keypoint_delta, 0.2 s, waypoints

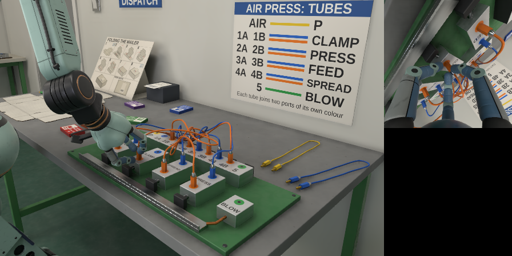R -146 345 779, 38 75 55, 38 -66 64, 15, tips 0 -19 147, 10 9 145, -11 7 145. Base. Camera 406, 0 34 94, 100 0 0

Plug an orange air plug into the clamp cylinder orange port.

R500498497499503499503496505t500498500i503502500m498502500 B500501500
